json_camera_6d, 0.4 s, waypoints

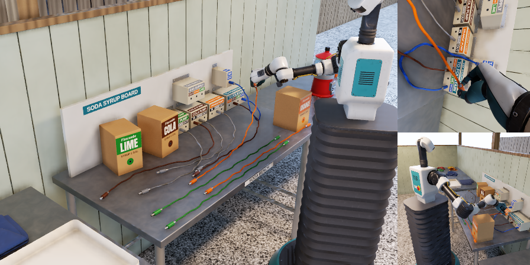R 320 -268 2500, -4 33 94, -99 13 -8, 2, tips 16 34 124, 16 59 126, 7 45 62, -10 43 56, -22 41 51. Base. Camera 1053, 1 -90 -44
{"arm": {"position": [0.320, -0.268, 2.500], "rotation": [0.146, 0.937, -0.317, -0.989, 0.125, -0.084], "gripper": 0.002, "thumb": [0.016, 0.034, 0.124], "index": [0.016, 0.059, 0.126], "middle": [0.007, 0.045, 0.062], "ring": [-0.010, 0.043, 0.056], "little": [-0.022, 0.041, 0.051]}, "base": [0.000, 0.000, 0.000]}

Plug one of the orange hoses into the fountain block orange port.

{"arm": {"position": [0.279, -0.285, 2.520], "rotation": [0.382, 0.891, -0.244, -0.896, 0.292, -0.335], "gripper": 0.000, "thumb": [0.019, 0.064, 0.111], "index": [0.022, 0.029, 0.111], "middle": [0.007, 0.045, 0.062], "ring": [-0.010, 0.043, 0.056], "little": [-0.021, 0.041, 0.051]}, "base": [0.000, 0.000, 0.000]}
